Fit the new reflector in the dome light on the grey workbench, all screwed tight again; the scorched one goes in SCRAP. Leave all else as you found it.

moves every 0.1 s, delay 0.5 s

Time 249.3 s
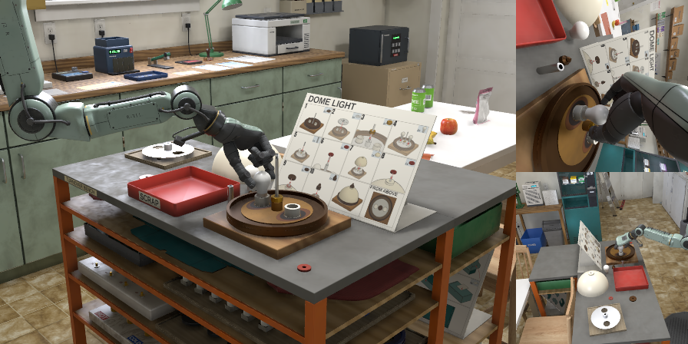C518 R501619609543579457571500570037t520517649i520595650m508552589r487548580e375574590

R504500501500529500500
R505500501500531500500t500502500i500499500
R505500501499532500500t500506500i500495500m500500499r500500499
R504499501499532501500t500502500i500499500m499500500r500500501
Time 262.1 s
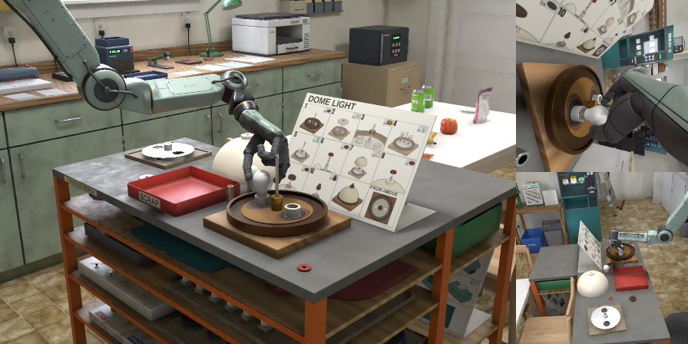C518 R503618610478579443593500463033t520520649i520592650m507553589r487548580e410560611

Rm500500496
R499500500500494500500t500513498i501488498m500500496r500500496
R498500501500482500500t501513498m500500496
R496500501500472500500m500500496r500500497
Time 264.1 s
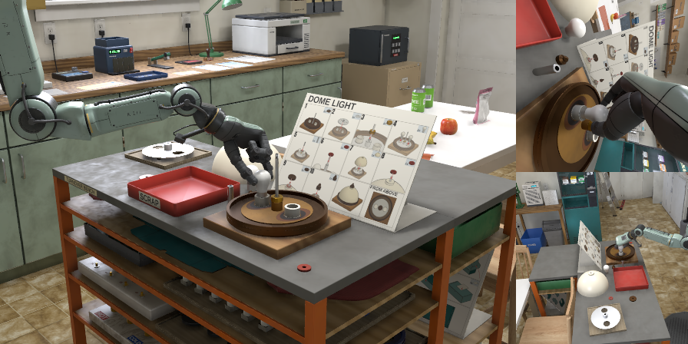C518 R501617609549579463561500580023t520528648i520585650m508554576r487551567e373574589

R500501496500472501500
R500501496500470501500
R501501496500469501500
R501501496500474501500
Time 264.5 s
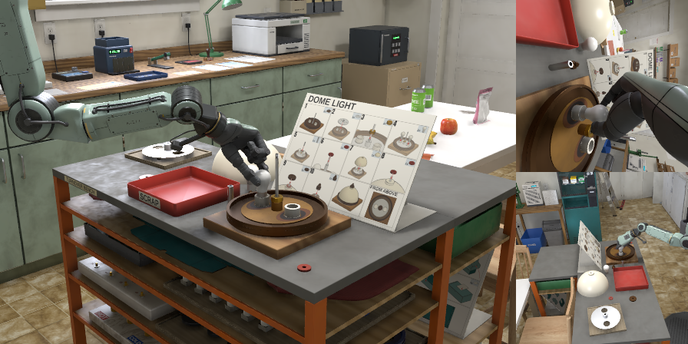C518 R501617609560579483527500596023t519528648i520585650m508554576r487551567e377574588

R501501498500487501500
hold
hold
hold
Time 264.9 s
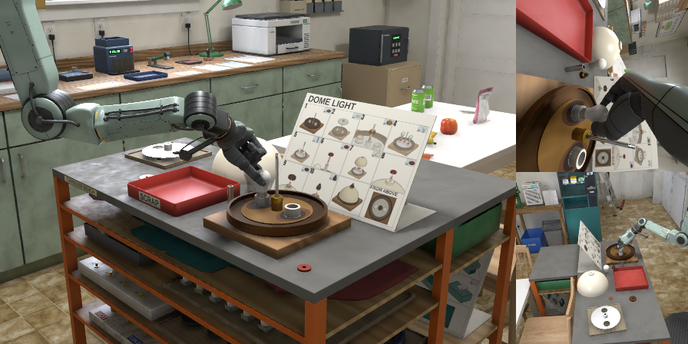C518 R501617609561578511482500598023t519528648i520585650m508554576r487551567e390571584

hold
hold
hold
hold
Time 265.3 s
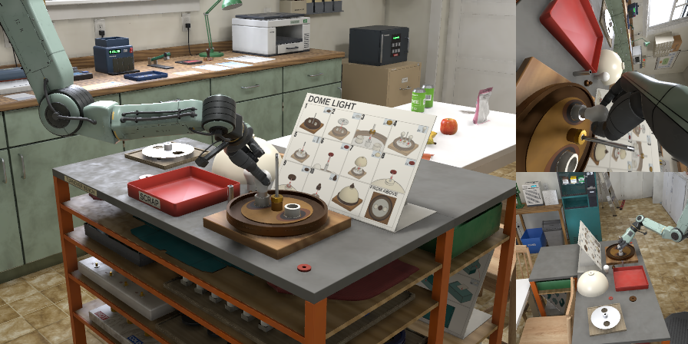C518 R501617608559578518471500596023t519528648i520585650m508554576r487551567e395569583

hold
R501498500
R501496500
R501495500
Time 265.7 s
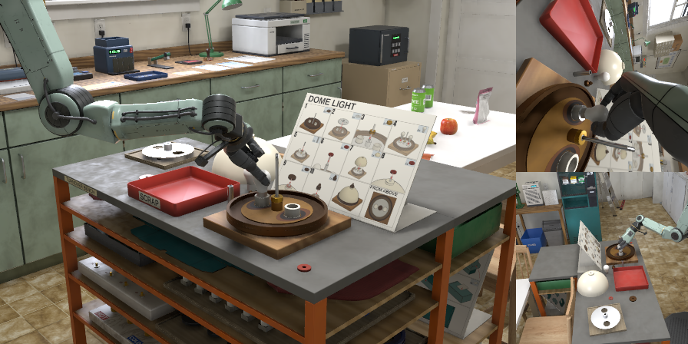C518 R501617608559579518471500596023t519528648i520585650m508554576r487551567e395569583

R500496500
hold
hold
hold
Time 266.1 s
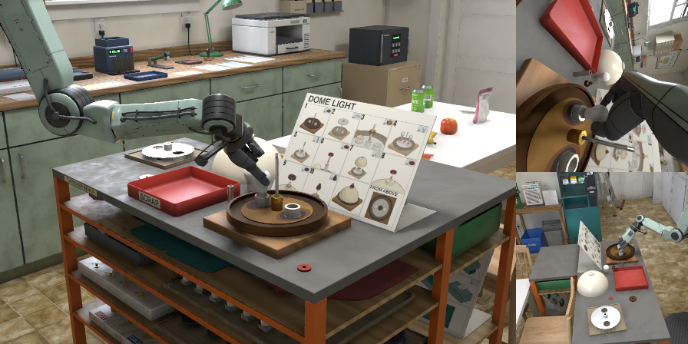C518 R501617608559579518471500596023t519528648i520585650m508554576r487551567e395569583

Rt502513498m500500499r500501500
hold
R499499500
R499498500
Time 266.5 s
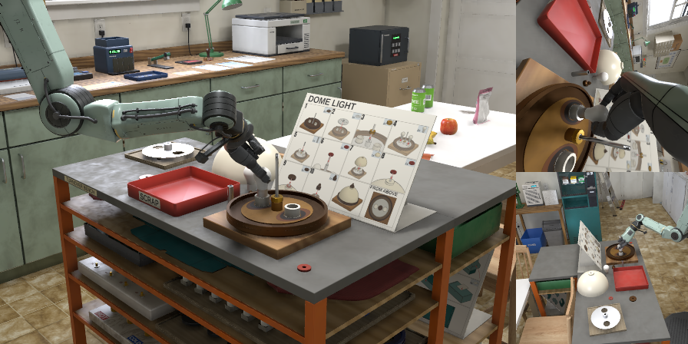C518 R501616608559579518471500596023t519528648i520585650m508554576r487551567e395569583

hold
hold
R499485502
R497470506
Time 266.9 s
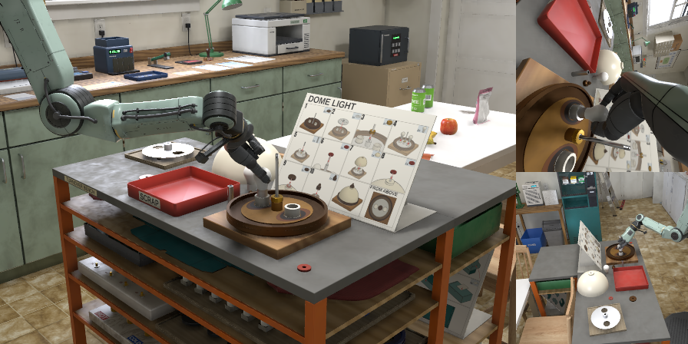C518 R501615608559579518471500596023t520528649i520585650m508554575r487552567e395569583

R489470518
R481477532
R476489542
R474501546
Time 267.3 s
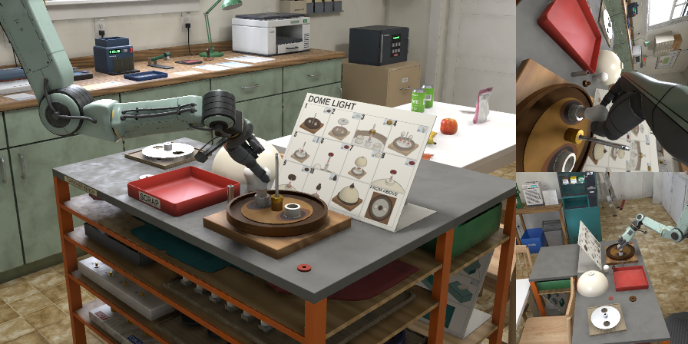C518 R501614608559579518471500596023t520528649i520585650m508554575r487552567e395569583

R474506547
R473506546
R473506545
R472506545
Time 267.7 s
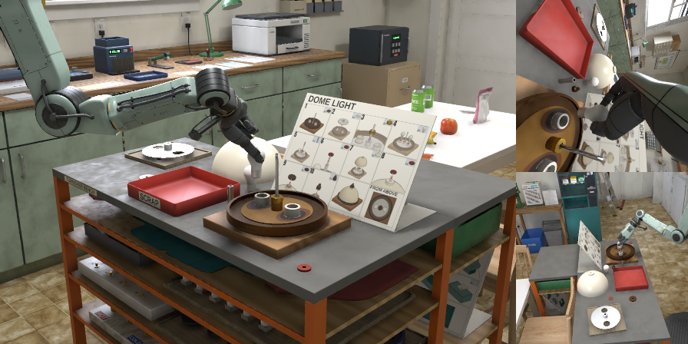C518 R495602619559579517471500596023t520528649i520585650m508554575r487552567e388571586

R470506545
R469506543
R467506541501500500500
R465506540
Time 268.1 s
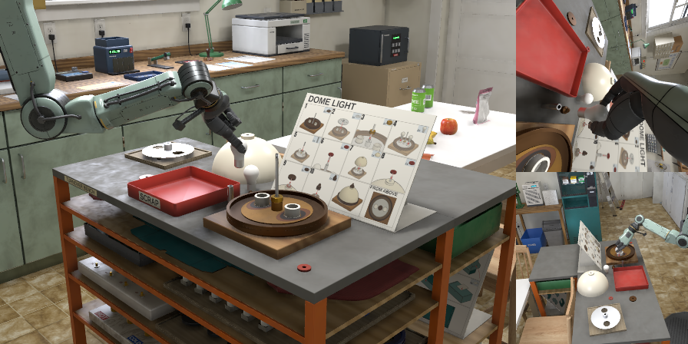C518 R482605642559579517472501596023t520528649i520585650m508554575r487552567e377573590

R463506538
R461507537
R459507535
R458506533
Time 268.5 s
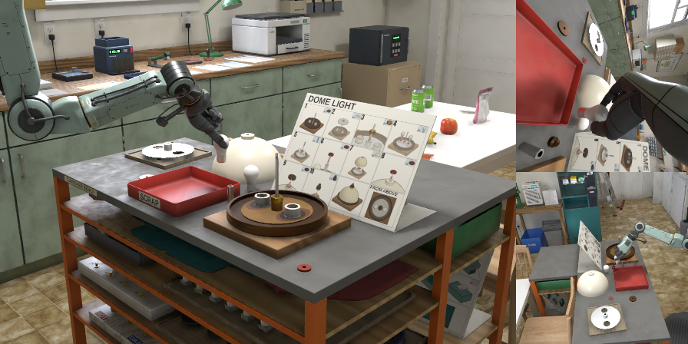C518 R470607659559579517472501596023t520528649i520585650m508554575r487552567e369574590

R456506530
R455506528
R454507526
R453506525501500500500
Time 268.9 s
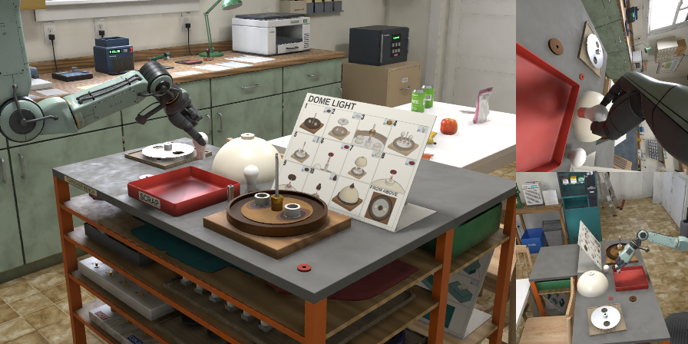C518 R453610676559579516472501596022t520528649i520585650m508554575r487552567e362574587

R452506524
R452507524
R452507524
R453507523
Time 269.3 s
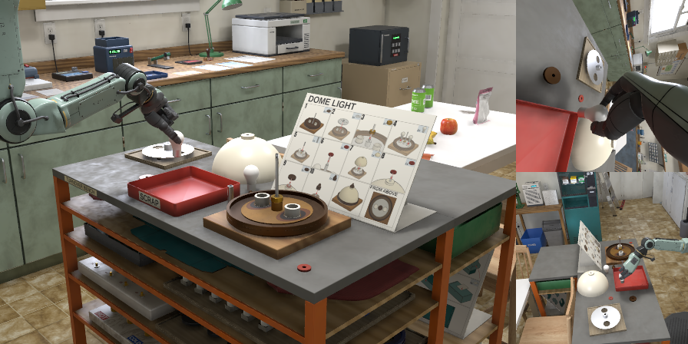C518 R433613689559579517472501596022t520528649i520585650m508554575r487552567e360574583

R457515521
R463523518
R477527511
R491527504
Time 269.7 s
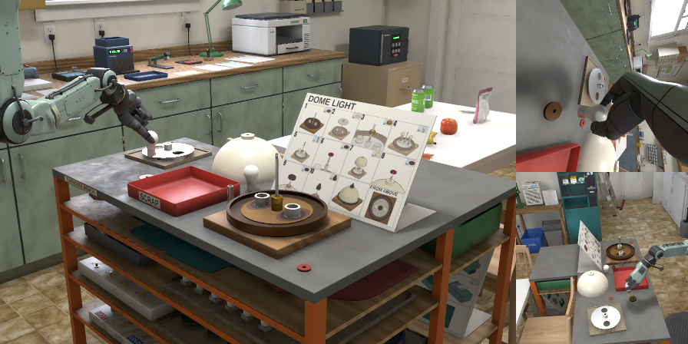C518 R409616701560578517473500596022t520528649i520585650m508554575r487552567e361574582

R499517501
hold
hold
hold
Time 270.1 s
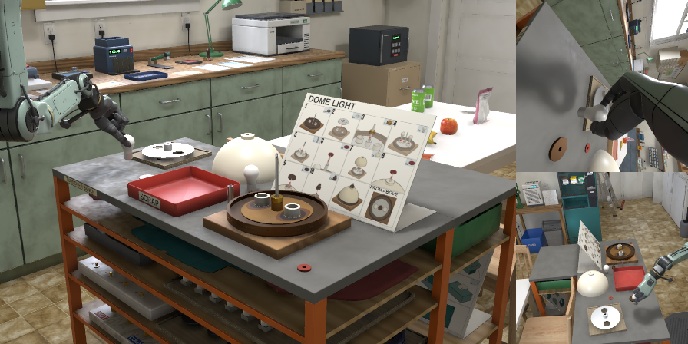C518 R394623708560578517473500596022t520528649i520585650m508554575r487552567e363574585

R500504499
R500507499t500513497
R500507500
R500505500t500509498i501491498
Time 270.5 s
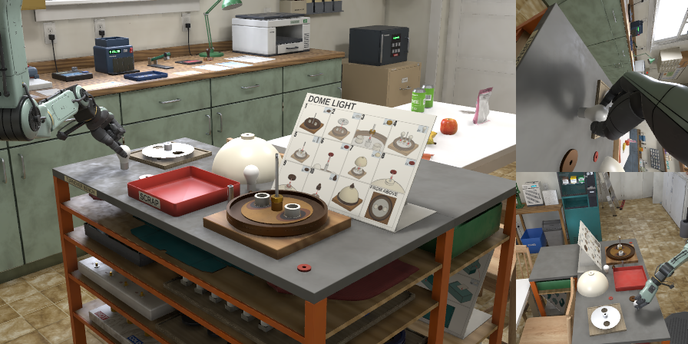C518 R393629709560578517473500596022t520528649i520585650m508554575r487552567e363574586

Rt500503500i500497500
Rt501500500i500501500
Rt500499500
Rt501499500
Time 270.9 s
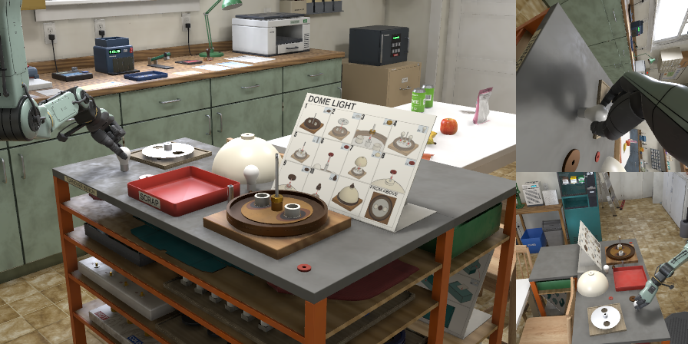C518 R393631709559579517472500596022t520528649i520585650m508554575r487552567e363574586

Ri500501500
Rt500497500i500503500
Rt500492500i500507500m500499504r500498504
Ri500507500m500499507r500497507
Rt500495500i500504500m500501508r500497509
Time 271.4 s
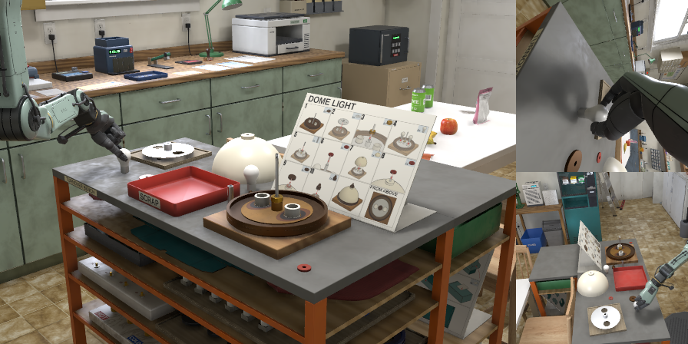C518 R393632709559579517472500596025t520526649i520587650m508554575r487552567e363574586

Rm500500507r500498507
Rm500500507r500500505
Rr500500503
Rt500501500m500500504r500500502
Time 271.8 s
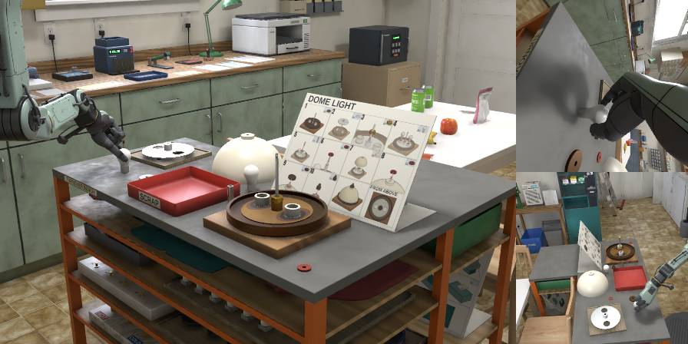C518 R393632709559579517472500596035t520519649i520593650m508553580r487549572e363574586

hold
Rr500500501
hold
R500498500t500502500i500498500
